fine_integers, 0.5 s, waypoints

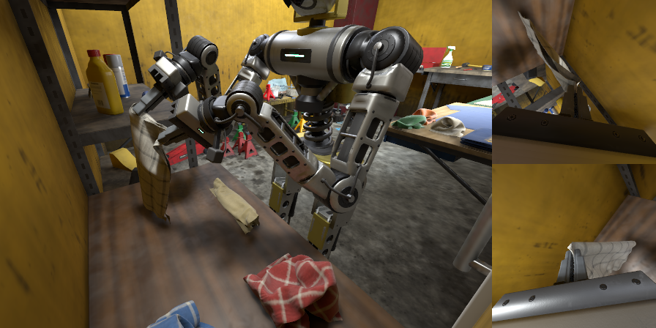R 509 -79 1133, 83 3 -56, -39 -68 -62, 4. L 481 6 1083, 59 -68 -44, 67 10 74, 3. Base. Camera 580 517 1269, -45 -76 -46, -85 52 -2
50887,-7869,113296,-22758,9627,-11824,357,48097,610,108310,15982,12386,654,332,0,0,0

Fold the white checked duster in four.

51840,-12381,113591,-20146,12635,-10733,0,49749,-1939,110827,16042,13649,3551,0,-17,1,0
